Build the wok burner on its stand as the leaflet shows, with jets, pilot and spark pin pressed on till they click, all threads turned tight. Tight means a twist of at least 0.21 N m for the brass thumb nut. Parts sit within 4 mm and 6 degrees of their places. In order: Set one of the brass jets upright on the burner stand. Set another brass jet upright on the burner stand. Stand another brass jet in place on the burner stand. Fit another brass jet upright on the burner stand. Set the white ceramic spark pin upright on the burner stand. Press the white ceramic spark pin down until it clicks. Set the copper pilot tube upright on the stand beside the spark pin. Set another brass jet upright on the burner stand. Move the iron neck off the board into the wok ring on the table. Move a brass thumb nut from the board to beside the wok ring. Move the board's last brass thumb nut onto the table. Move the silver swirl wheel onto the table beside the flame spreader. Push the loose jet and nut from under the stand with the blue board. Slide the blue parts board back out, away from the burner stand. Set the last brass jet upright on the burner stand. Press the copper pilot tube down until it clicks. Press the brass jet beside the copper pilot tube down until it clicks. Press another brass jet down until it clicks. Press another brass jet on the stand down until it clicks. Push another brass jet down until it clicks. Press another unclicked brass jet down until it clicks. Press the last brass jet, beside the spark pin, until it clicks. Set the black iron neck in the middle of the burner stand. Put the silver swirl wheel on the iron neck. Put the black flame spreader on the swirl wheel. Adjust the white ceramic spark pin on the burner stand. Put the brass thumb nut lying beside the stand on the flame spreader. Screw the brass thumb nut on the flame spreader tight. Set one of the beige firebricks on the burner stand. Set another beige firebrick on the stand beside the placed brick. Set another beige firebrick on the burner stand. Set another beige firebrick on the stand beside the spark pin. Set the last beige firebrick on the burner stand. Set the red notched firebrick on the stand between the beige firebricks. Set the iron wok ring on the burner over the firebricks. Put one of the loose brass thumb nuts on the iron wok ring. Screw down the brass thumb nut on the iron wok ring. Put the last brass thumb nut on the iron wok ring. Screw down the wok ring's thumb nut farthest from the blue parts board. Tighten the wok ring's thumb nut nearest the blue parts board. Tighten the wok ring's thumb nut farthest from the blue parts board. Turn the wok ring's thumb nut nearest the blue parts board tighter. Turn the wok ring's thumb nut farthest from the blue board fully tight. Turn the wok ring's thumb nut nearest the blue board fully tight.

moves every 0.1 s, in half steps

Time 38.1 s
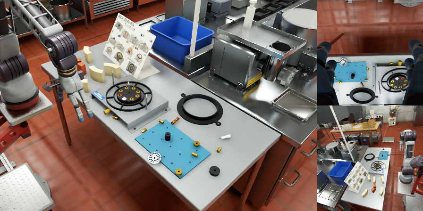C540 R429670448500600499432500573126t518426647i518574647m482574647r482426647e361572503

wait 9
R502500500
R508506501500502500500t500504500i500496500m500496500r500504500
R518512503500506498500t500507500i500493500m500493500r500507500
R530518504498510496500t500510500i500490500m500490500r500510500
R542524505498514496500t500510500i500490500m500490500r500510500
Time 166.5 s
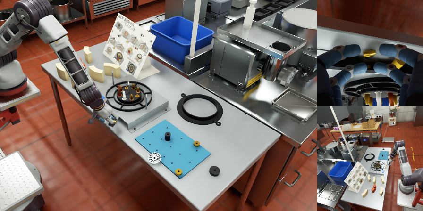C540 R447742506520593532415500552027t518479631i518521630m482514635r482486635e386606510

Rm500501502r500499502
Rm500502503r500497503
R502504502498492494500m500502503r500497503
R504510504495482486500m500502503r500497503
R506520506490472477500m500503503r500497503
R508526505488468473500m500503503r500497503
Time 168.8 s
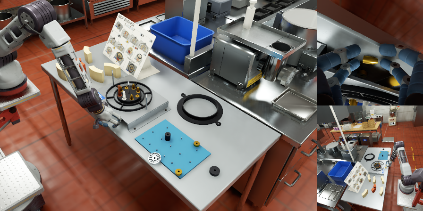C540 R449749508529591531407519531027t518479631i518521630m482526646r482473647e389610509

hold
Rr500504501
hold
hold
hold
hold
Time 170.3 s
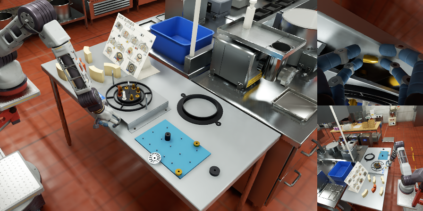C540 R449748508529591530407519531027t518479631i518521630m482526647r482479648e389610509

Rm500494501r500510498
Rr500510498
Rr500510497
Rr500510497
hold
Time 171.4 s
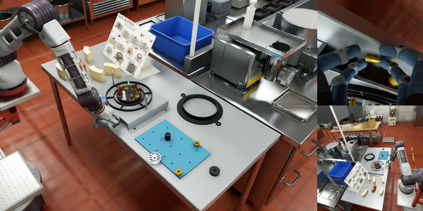C540 R449748508529591530407519531027t518479631i518521630m482524648r482489646e389609509

R501450482m500497500r500506498
R516438471
R549440458
R581454450
R598476445
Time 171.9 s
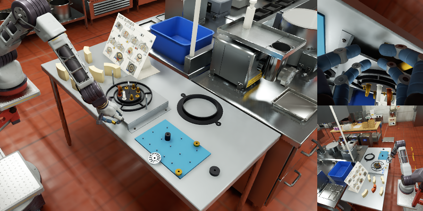C540 R459734499529591530407520531027t518479631i518521630m482521648r482494644e386606509

R604492443500498500500
R606502440
R604502441500500500500
R598502445
R591506450
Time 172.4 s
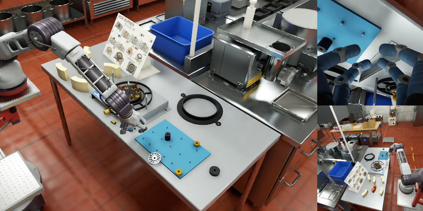C540 R486733484528591530406518530027t518478631i518521630m482521648r482494644e398627502

R581522454
R569540459
R550546470
R529544484
R514536493
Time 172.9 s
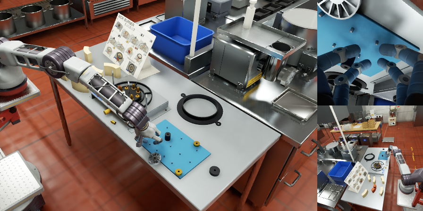C540 R502742475528591530406519530027t518478631i518521630m482521648r482494644e405655497

R506526498
R502514500
R500504500
hold
hold
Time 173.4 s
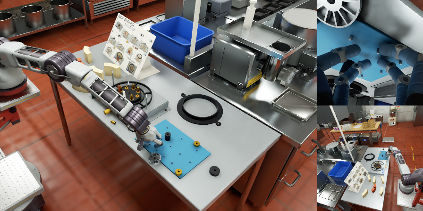C540 R502746474529591530407519530027t518478631i518521630m482521648r482494644e406658497

R488494507500502502500
R471486514502504504500
R450474524502506504500
R432468533502510506500
R415460544505512508500
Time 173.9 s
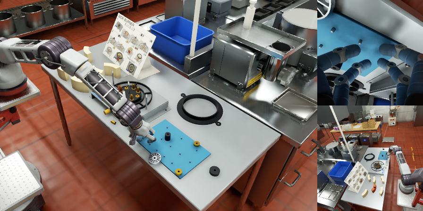C540 R492741479528591530408516535027t518478631i518521630m482521648r482494644e402640499

R403460551505512510500
R395468553505514510500
R392480556505514512500
R388494556505514512500
R390504556505512512500
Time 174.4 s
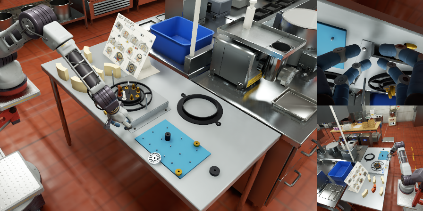C540 R465735493524592530412507548027t518478631i518521630m482521648r482494644e389612506

R395514553505512512500
R411522548505512510500
R446528536
R479530521502502504500
R497522510
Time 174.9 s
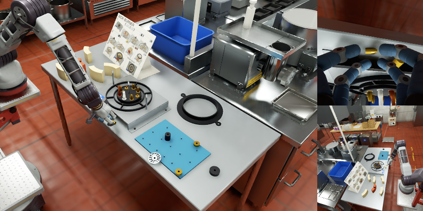C540 R446740504521593531416501555027t518478631i518521630m482521648r482494644e385605509

R500508504
hold
hold
Rm500505498r500495501
Rr500493501
Rm500506499r500492501
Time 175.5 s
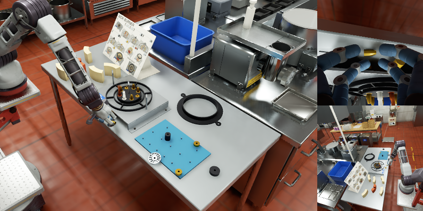C540 R446741505521593532416500554027t518478631i518521630m482524647r482491645e386606509

Rr500492501
Rr500492501
Rr500491501
Rm500501500r500491501
Rr500491501
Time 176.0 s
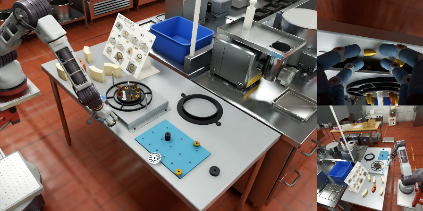C540 R446741505521593532416500554027t518478631i518521630m482527647r482479646e386606509

hold
Rr500496500
hold
hold
R502508502
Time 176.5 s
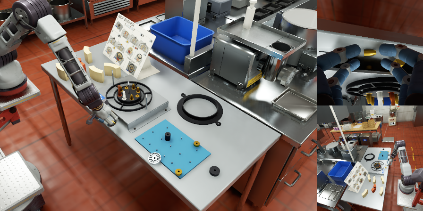C540 R446741505521593532416500554027t518479631i518521630m482528647r482472647e386606509

R504518506500498502500
R507528510500496502500
R507532510500494502500
R507528508
R504520506
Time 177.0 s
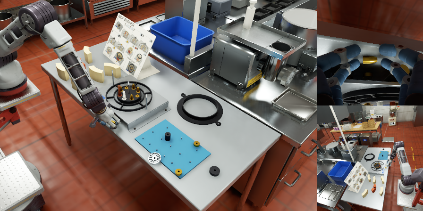C540 R447748507518593532414499552027t518479631i518521630m482528647r482472647e390611509

R502512504
hold
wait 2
Rm500495502r500505502
Rm500493501r500507501
Rm500492500r500507500
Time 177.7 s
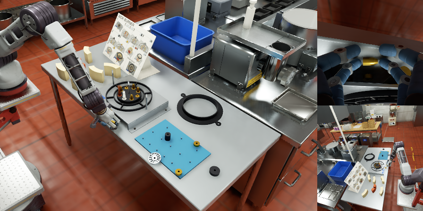C540 R448749507518593532414499552027t518479631i518521630m482525648r482475648e391612509

Rm500490498r500509499
Rm500490498r500510498
Rm500490498r500510498
Rm500490498
hold
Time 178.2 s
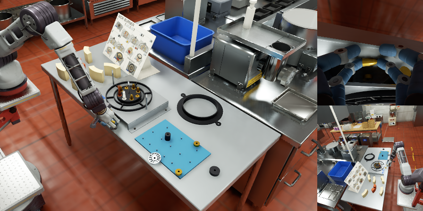C540 R448749507518593532414499552027t518479631i518521630m482519648r482480648e391612509

Rm500490497
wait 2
R498484496
R495464492
R498438494500498500500
R504418504500496500500
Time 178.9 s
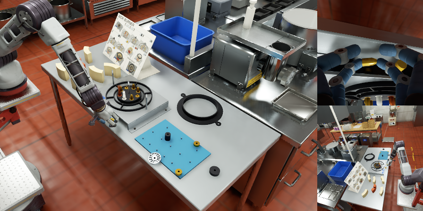C540 R447742506518593532414499551027t518479631i518521630m482519648r482480648e387607510

R515396519500492500500
R525386536500490500500
R533386548500488500500
R542392557500484500500
R551410573498480502500
